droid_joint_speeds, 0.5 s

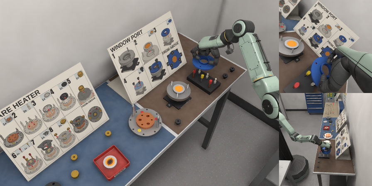R joints 16 35 81 24 -87 -38, 747 -91 1002, 0 0 -100, 89 45 0, 28, tips 22 24 130, 23 88 131, 8 54 76, -14 52 68. Torso joints 716. Camera 90 686 1899, 55 -34 -76, -53 -85 0

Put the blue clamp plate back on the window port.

[-0.34, -0.18, 0.31, -0.03, -0.09, 0.09, 0.89, 0.000, 0.000, 0.000, 0.000, 0.000, 0.000, 0.000, 0.000, 0.000, 0.000, 0.000, 0.000, 0.000]
